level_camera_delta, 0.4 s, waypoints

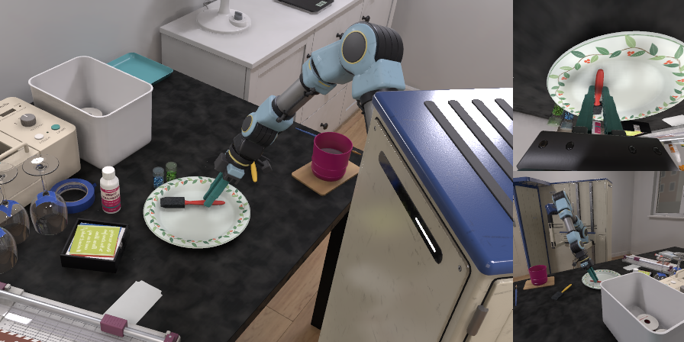R -40 1014 1165, -47 88 -8, 13 -2 -99, 13. Camera 1032, 5 62 79, 100 -8 0

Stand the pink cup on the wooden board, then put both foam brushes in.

R552370533539497492487
